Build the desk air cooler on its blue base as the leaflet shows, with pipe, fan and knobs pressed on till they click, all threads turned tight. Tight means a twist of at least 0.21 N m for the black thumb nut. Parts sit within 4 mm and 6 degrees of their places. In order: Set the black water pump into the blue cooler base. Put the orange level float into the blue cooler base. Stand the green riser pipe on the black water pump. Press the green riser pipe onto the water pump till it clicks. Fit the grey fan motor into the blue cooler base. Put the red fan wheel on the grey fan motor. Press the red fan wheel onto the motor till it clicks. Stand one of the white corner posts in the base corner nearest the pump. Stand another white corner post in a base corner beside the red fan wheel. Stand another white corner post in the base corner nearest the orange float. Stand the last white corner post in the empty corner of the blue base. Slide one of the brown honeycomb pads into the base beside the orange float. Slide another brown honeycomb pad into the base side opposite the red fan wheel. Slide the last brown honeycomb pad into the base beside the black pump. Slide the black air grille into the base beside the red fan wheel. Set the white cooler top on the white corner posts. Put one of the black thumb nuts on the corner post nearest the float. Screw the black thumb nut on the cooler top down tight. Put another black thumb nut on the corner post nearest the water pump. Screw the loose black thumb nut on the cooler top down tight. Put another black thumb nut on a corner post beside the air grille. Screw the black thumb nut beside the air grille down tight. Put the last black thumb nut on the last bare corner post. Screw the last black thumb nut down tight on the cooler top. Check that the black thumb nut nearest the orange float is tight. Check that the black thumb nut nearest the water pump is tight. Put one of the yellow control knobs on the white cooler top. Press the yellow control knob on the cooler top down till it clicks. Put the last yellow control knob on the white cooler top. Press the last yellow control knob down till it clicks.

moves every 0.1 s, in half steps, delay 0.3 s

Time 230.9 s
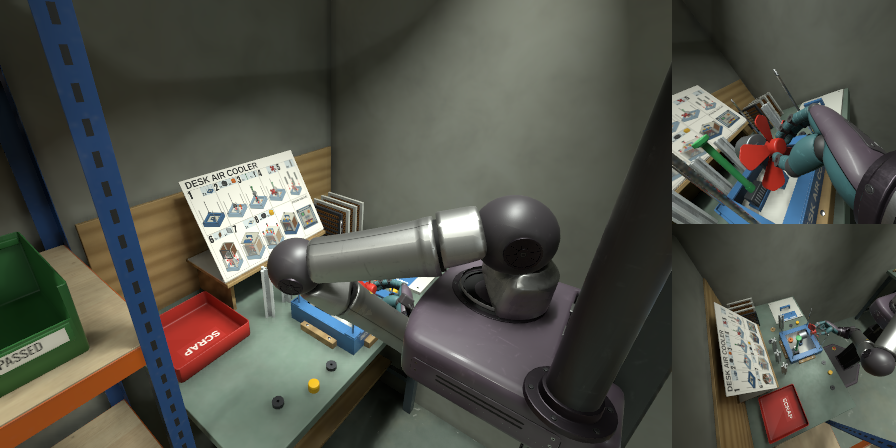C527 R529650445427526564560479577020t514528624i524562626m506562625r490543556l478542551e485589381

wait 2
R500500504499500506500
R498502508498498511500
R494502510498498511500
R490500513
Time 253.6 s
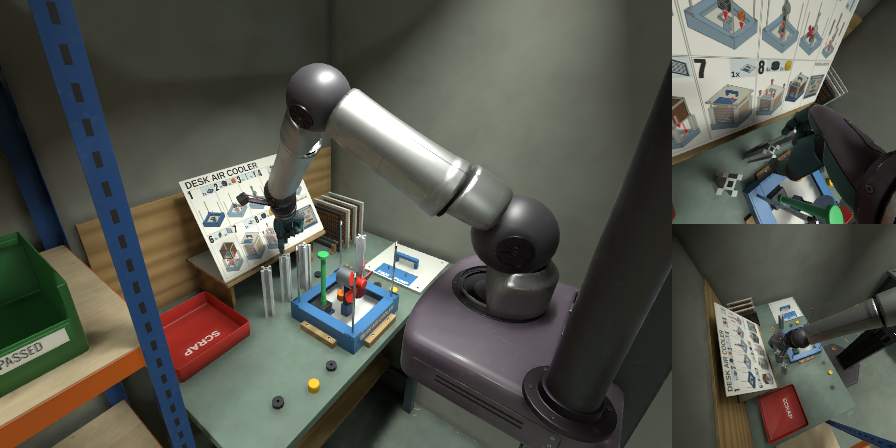C527 R464634476496600496505504600027t515518624i516576625m506543575r490540566l479539560e496520392

R499560497500488500500
R501550498
hold
R503514499
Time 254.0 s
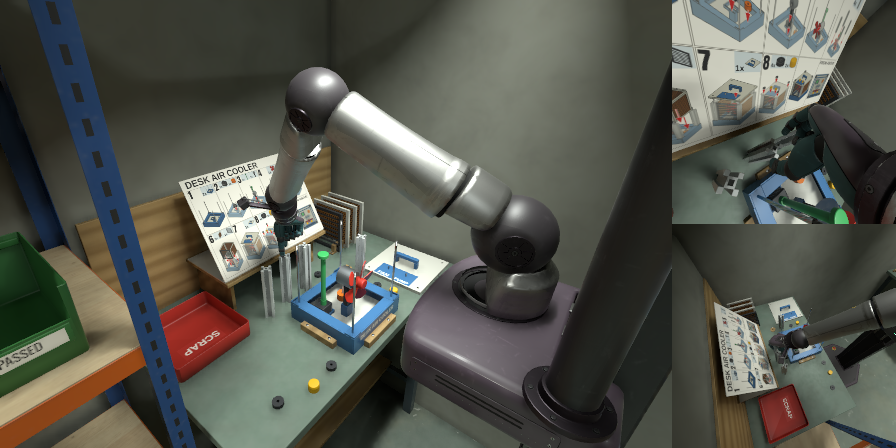C527 R464637476496600496501504600027t515518624i516576625m506543575r490540566l479539560e495522393

hold
hold
hold
Rt500506500i500496500
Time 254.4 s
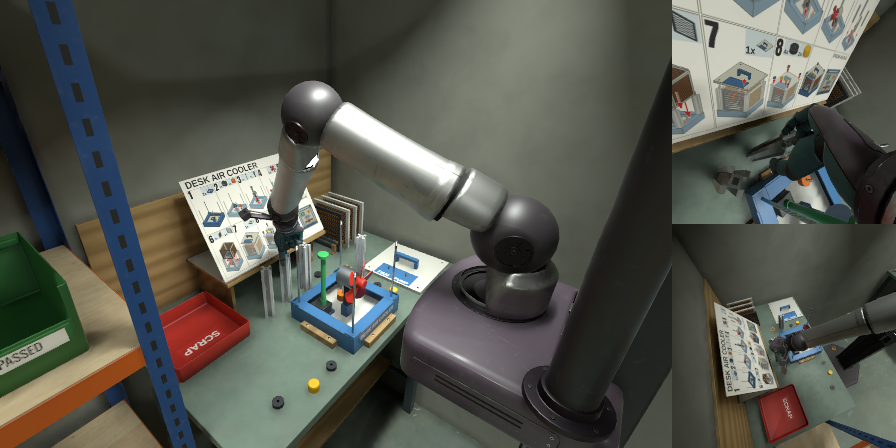C527 R464644476497600496498504600027t515518624i516576625m506543575r490540566l479539560e494527394

hold
Rt500506500
Rt500505500i500496500
hold
Rt499504500i499496500
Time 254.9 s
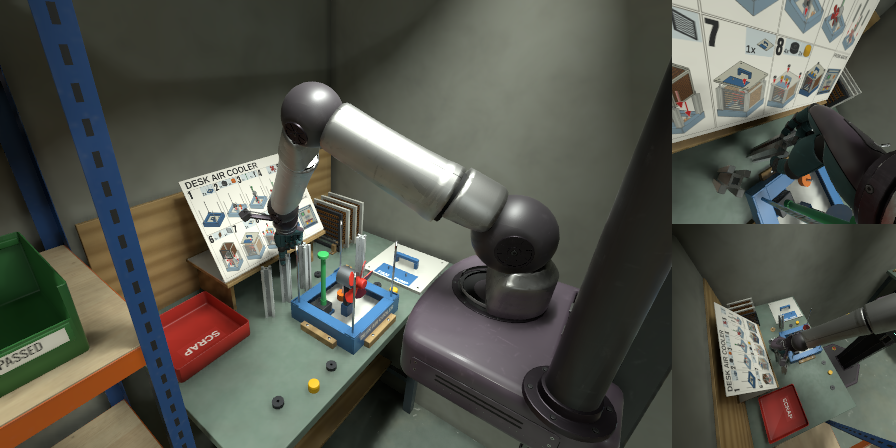C527 R464644476497600496498504600021t515522625i516573625m506543575r490540566l479539560e493527394

Rt499504500i499496500
Rt500505500
Rt500505500i500496500
Rt500505500i500495500
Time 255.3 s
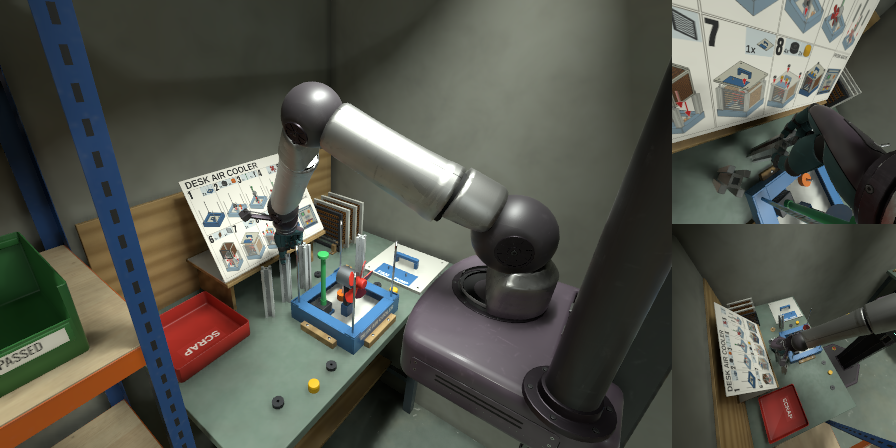C527 R464644476497600496498504600015t515527625i516569625m506543575r490540566l479539560e493527394

Rt500499500i500495500
Ri500494500
Ri501494500
Ri501493500
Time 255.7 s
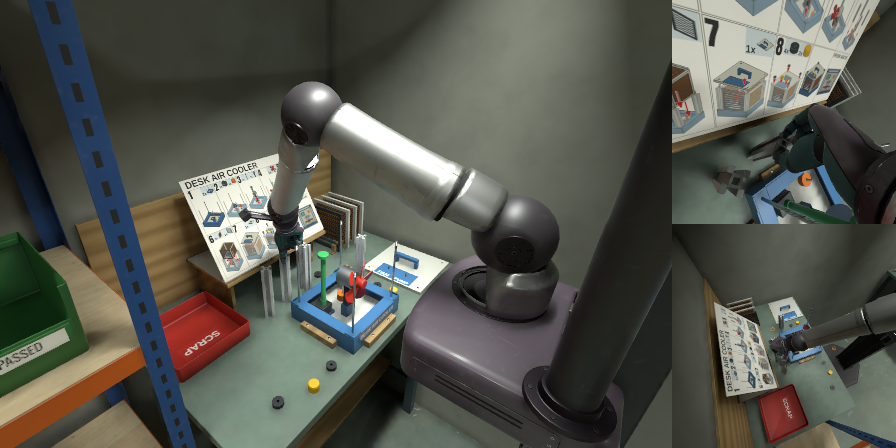C527 R464644476497600496498504600008t515532625i515566626m506543575r490540566l479539560e493527394

Ri501493499
Ri501492499
Rt500503499i500495499
Rt501508498i501494498m500500499r500500499
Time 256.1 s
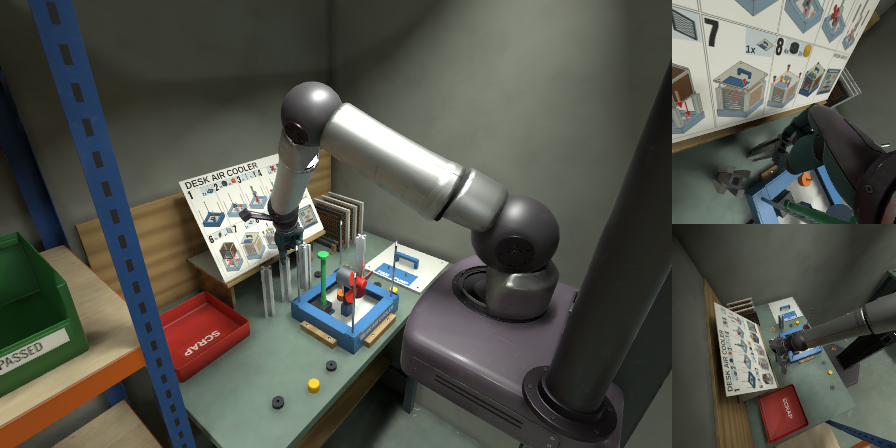C527 R464644476497600496498504600009t515529625i516561626m506543575r490540566l479539560e493527394

Rt501514497i501491497m500500497r500500497l500500498
Rt501515496i502487495l501500497
R504494500m500500497r500500497
R504470500502502501500m500500497r500500497l501501497
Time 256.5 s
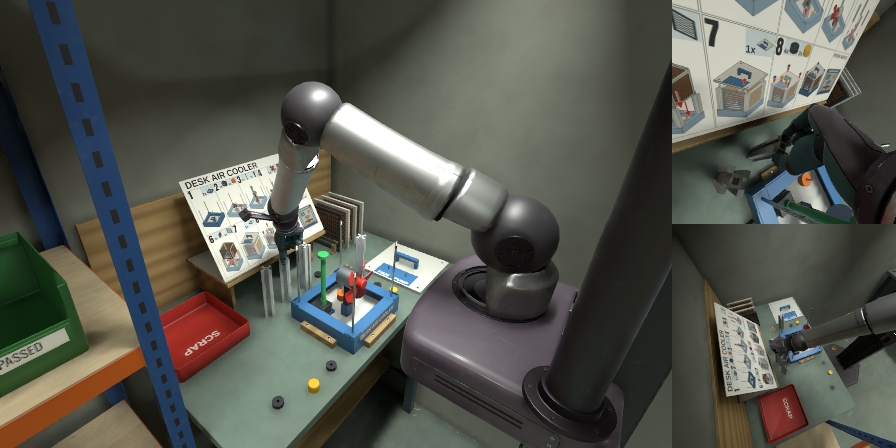C527 R464644476497600496498504600008t515528625i516557626m506543574r490540566l479539560e493527394

R504438500502506501500t501512497m500500497r500500497
R503396499502516501500m500500497r500500497l500500498
R504364498500526500500m500500497r500500497l500500498
R505344496500534500500
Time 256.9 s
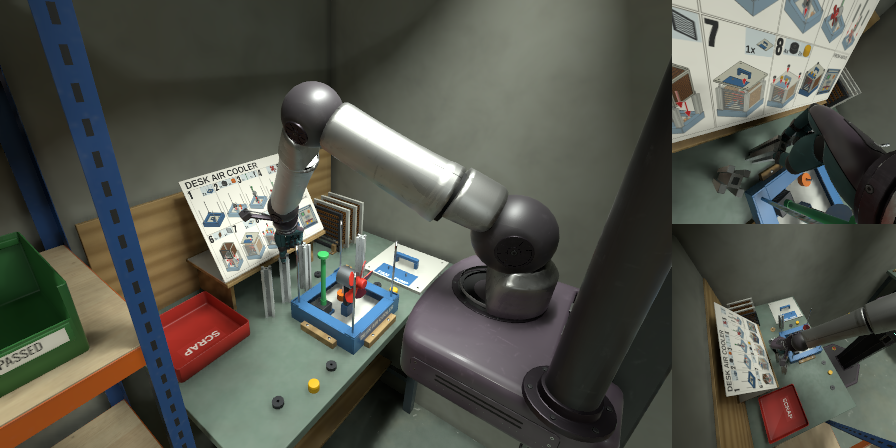C527 R464643476497600496498504600004t515531624i516556625m506544571r490540562l479539556e494526394

R506334494501538498500m500500497r500501497l500501498
R508332491501542498500
R510330487499544497500m500500497l500501498
R515330483498544499500r499501499
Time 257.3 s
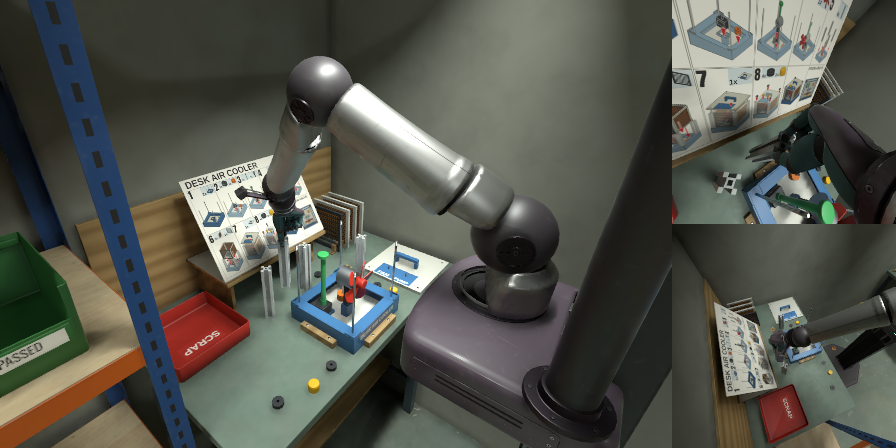C527 R464626476496600498509503600004t515531624i516556625m506544567r491540559l479540553e497516389

R518332478498546499500m500501498l500501499
R528336466500546500500e542448462
R538350448501546498500r500502499
R555384426501546498500
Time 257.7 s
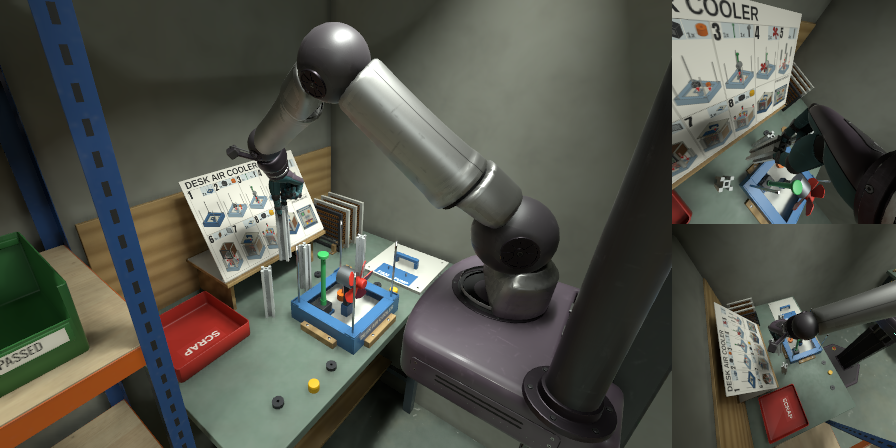C527 R465601474496600499531502595004t515531624i516556625m506544564r490541557l479541551e503507381

R566430411499544497500
R557484422499534497500
R542524446498524499500
R524536472
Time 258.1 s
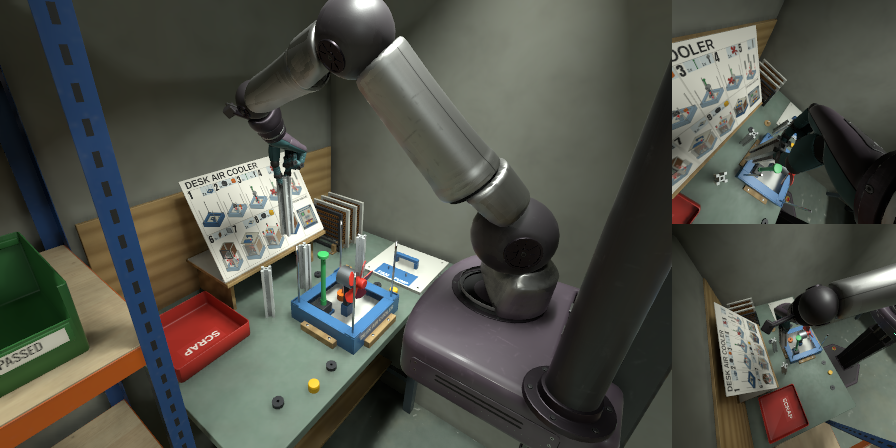C527 R469578468496600500552502585004t515531624i516556625m506545563r490543556l478542551e509498374

hold
hold
hold
hold
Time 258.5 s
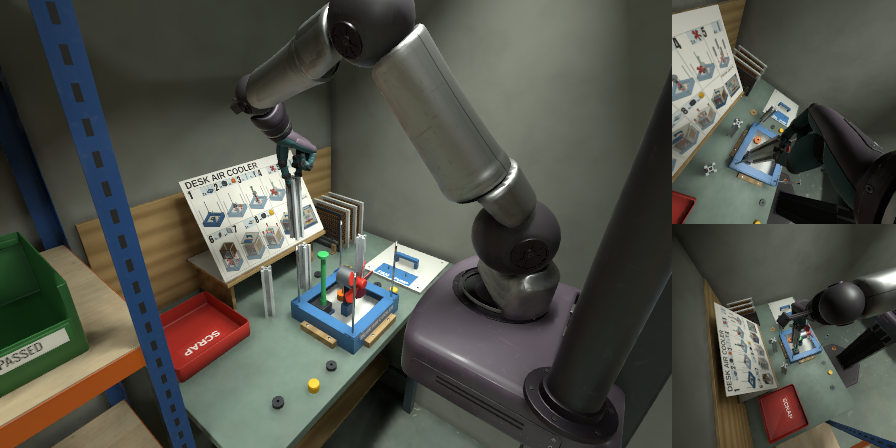C527 R476578458497600500565502576004t515531624i516556625m506545563r490543556l478542551e512496368

hold
R503506499499504502500
R503512499500506504500
R503514499500506504500
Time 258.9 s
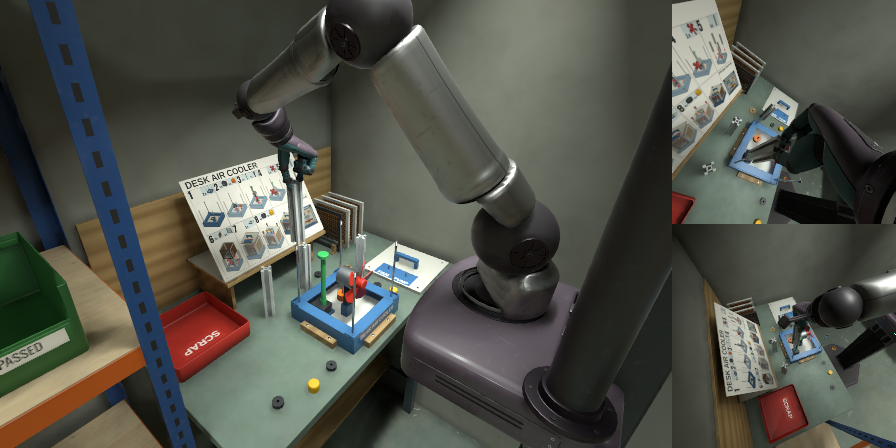C527 R477579457497600500565502576004t515532624i516556625m506545563r490543556l478542551e512496367

R504514500
R504518500
R504522500
R504520500
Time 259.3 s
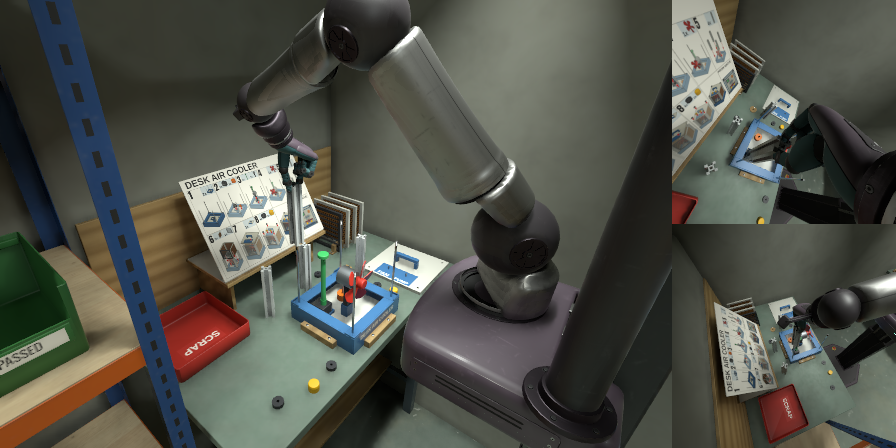C527 R476581457495600500567503574004t515532624i516556625m506545563r490543556l478542551e511496367

hold
hold
hold
hold
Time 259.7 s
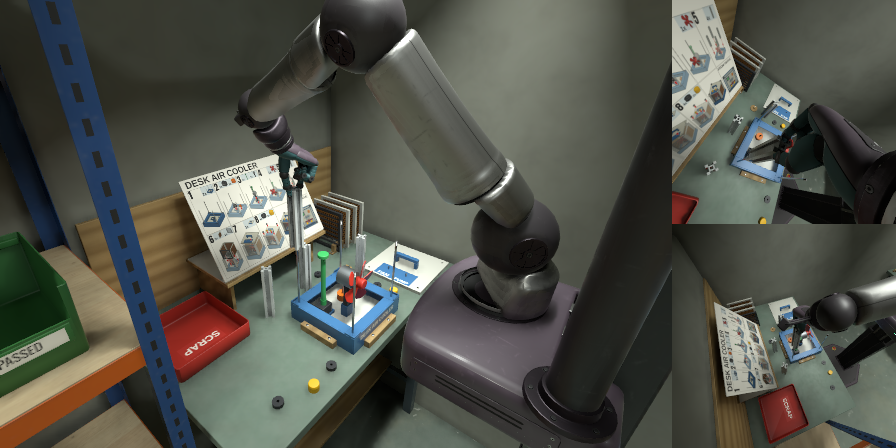C527 R477584457495600500567504574004t515532624i516556625m506545563r490543556l478542551e510497368

R494500499500502500500t502514496i502487495
R488502497500504500500t502515496i502486495
R485508498
R492512498
R500522500
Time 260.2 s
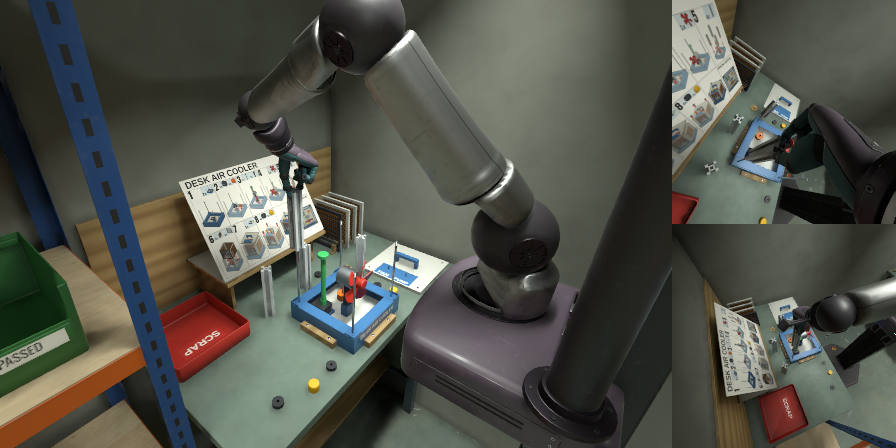C527 R476584457495600500568504573004t515532624i516556625m506545563r490543556l478542551e510497368

R509532501t502514495
R513550501
R515564502
R513574501
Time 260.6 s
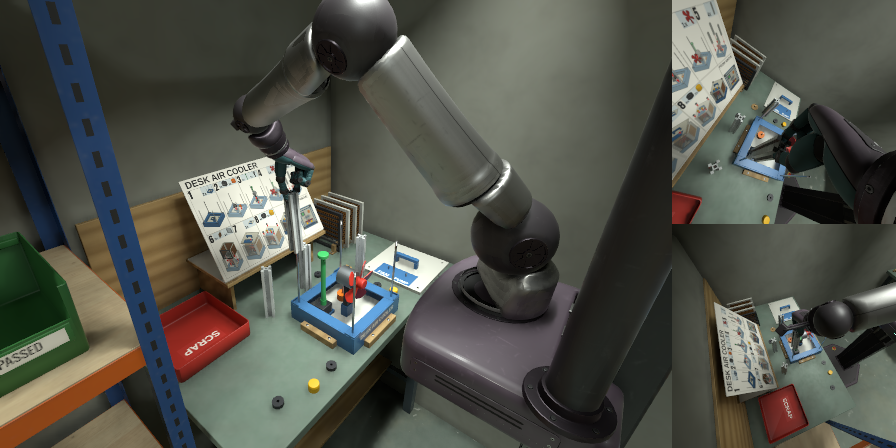C527 R474587457495600500569503573004t515532625i516556626m506545563r490543556l478542551e508499368

R511580502
R509582501
R508584502
R506584501
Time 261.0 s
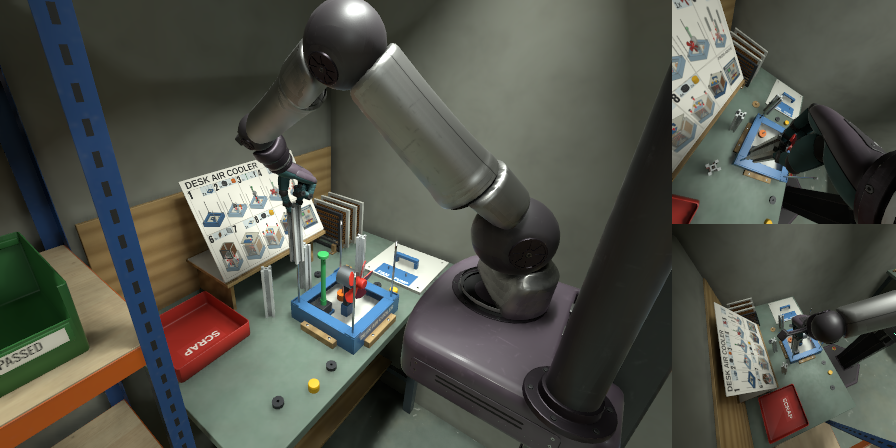C527 R476596457495600500569503573004t516532624i516556626m506545563r490543556l478542551e505502369

R506582501
R507582500
R507584500
R504584500500500500500
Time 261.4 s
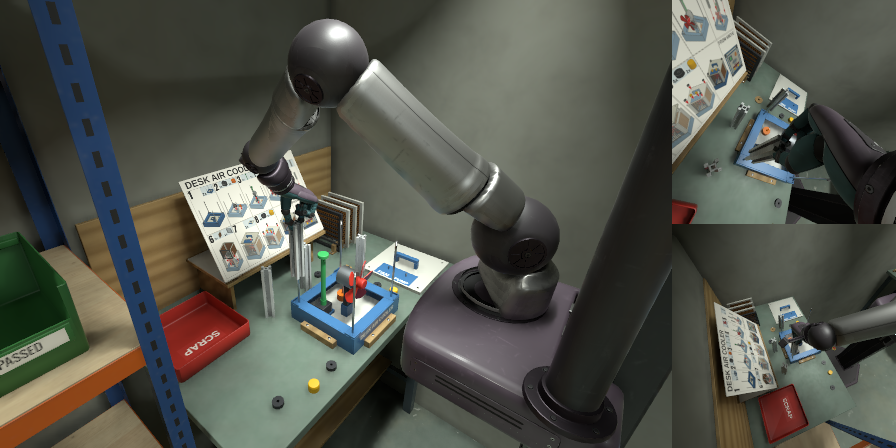C527 R476609457495600500569503573003t516532624i516556626m506545563r490543556l478542551e500507370

R504582500499500497500
R504566500
R504548500
R504532500
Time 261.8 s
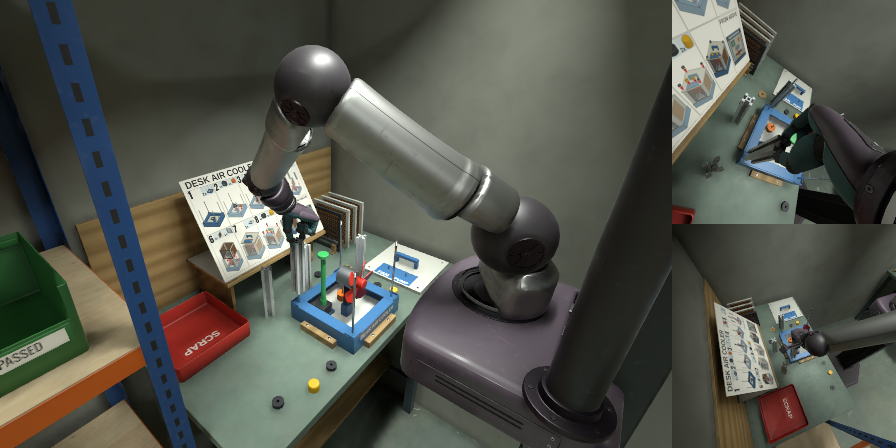C527 R477622457495600500569503573003t516532624i516556626m506545563r490543556l478542551e495514372

R504524500
hold
R504508500
hold
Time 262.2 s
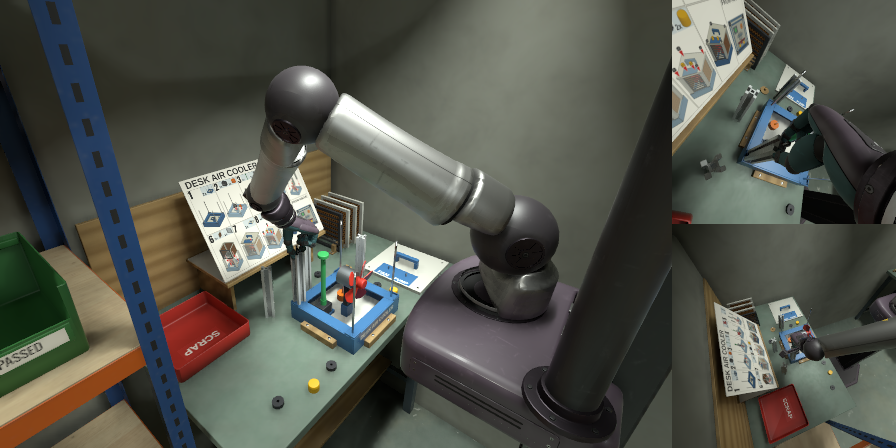C527 R477630457496600500569503573004t516532624i516556626m506545563r490543556l478542551e492520374

hold
Rt500507498i501493497
Rt500501500i500501500
Rt500498500i500502500
Rt500496500i499504500
Rt500489500i499514500m500500502r500499502l500499501
Rt499485500i499519499m500499506r500497503l501497503
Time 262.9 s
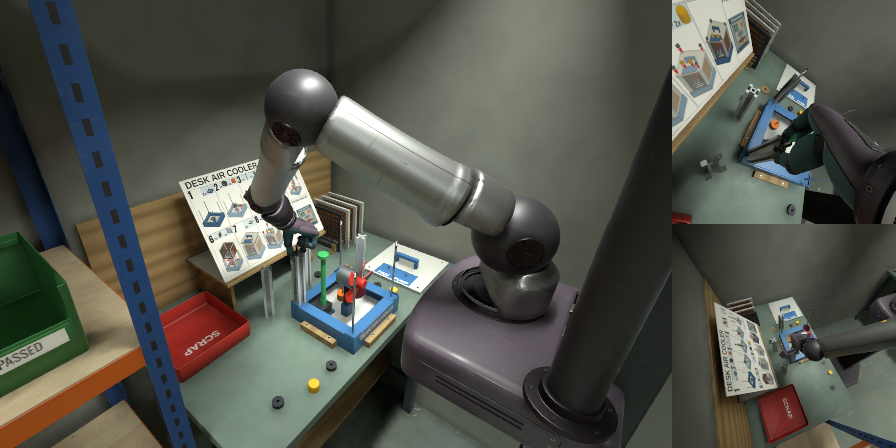C527 R477631457496600500569503573005t516531624i516556625m506545563r490543556l478542551e491521374

Rt499484500i499517499m500499504r500499505l500499504
Rt498485501i499505500m500498505r500499503l500499503
Rt499494501i500498501m500500505r500501505l500501504
Rt500505501m500500506r500499505l501499504
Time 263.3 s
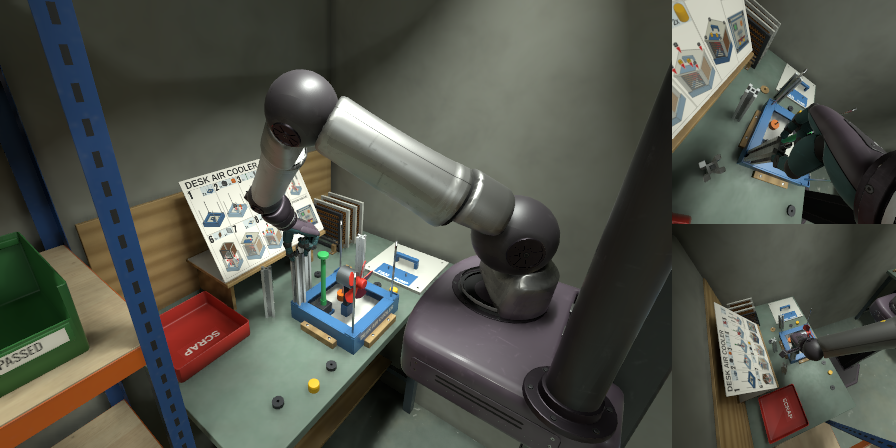C527 R477631458496600500569503572019t516524623i515572625m506544567r490541558l479540553e491521374

R504498500t500508500m500500502l501499504
Rt500507500m500500502r500500502
Rr500500501
hold
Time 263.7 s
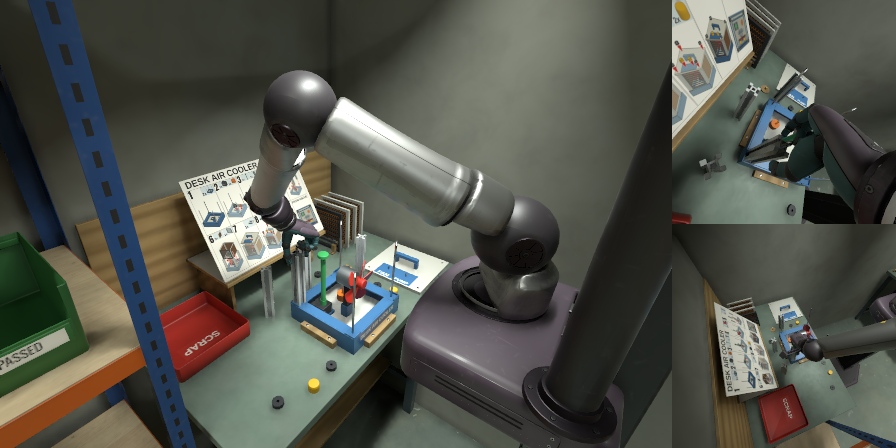C527 R477631457496600500569503573027t515516625i515573625m506543573r490541564l479539558e491522374

R503482499
R503452499
R497420501502506501500
R485396502502514501500
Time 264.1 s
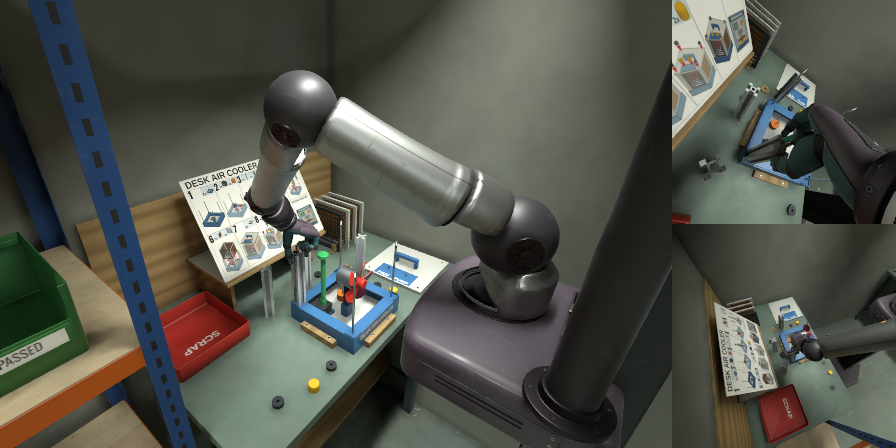C527 R477631457496600500569503573022t515521625i515572625m506543574r490540566l479539559e491522374

R454408502500534500500
R410444506500556500500
R384504507499574502500
R380564504499578502500
